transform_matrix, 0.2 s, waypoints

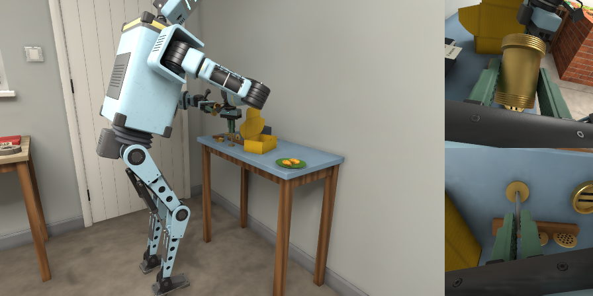R 400 -112 836, 11 4 -99, -32 95 0, 7. L 422 88 923, 0 -98 -17, -100 0 1, 43. Base. Camera -424 -1254 1140, 53 80 -28, 83 -55 0
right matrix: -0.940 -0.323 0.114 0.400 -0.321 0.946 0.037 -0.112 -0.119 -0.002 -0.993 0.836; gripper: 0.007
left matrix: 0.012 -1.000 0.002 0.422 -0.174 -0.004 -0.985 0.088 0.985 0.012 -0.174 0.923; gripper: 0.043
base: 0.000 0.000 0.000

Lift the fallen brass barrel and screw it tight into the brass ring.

right matrix: -0.940 -0.323 0.109 0.400 -0.321 0.946 0.036 -0.111 -0.115 -0.001 -0.993 0.836; gripper: 0.028
left matrix: 0.012 -1.000 0.001 0.422 -0.178 -0.004 -0.984 0.087 0.984 0.012 -0.178 0.924; gripper: 0.033
